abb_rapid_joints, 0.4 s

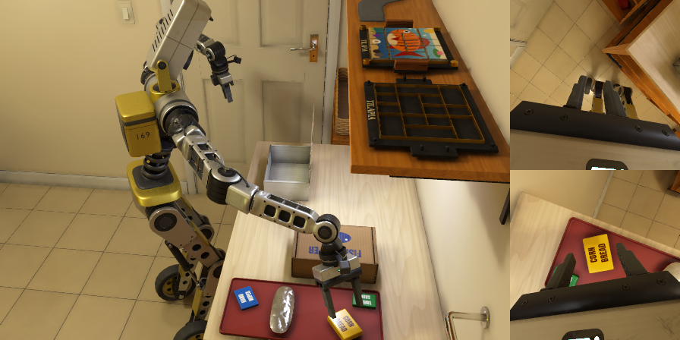R joints 118 90 -133 47 -104 59 -129, 265 -835 82, 3 -50 -87, -100 -6 0, 70. L joints 131 62 -118 137 -80 80 -109, 329 215 180, 18 0 -98, 1 -100 0, 30. Torso joints 413. Base. Camera -207 -1488 1060, 29 77 -57, 93 -37 -4
T_ROB_R: MoveAbsJ [118.4,90.1,-132.5,46.9,-103.6,59.0,-128.8], vmax, fine, tool0;
T_ROB_R: g_MoveTo 70.5;
T_ROB_L: MoveAbsJ [131.2,61.8,-117.8,137.0,-80.3,80.0,-108.7], vmax, fine, tool0;
T_ROB_L: g_MoveTo 30.3;
Set_torso [412.5];
Set_base [0.0,0.0,0.0];

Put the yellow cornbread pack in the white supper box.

T_ROB_R: MoveAbsJ [112.8,87.5,-136.1,44.0,-96.0,53.6,-128.9], vmax, fine, tool0;
T_ROB_L: MoveAbsJ [131.2,61.7,-117.8,137.0,-80.3,80.0,-108.7], vmax, fine, tool0;
